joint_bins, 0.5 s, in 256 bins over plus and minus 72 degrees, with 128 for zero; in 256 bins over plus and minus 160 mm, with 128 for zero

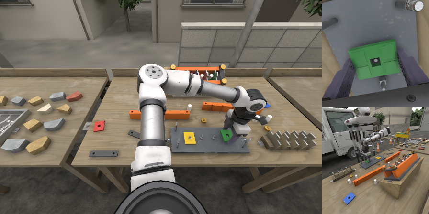R joints -10 105 99 109 79 78 -6, 585 -323 49, 0 1 -100, -100 0 0, 63. Torso joints 599. Base. Head 0 45. Camera 251 0 573, 71 0 -71, 0 -100 0

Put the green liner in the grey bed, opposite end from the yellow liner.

128 127 130 128 130 127 128 135 128 128 128 128 128 128
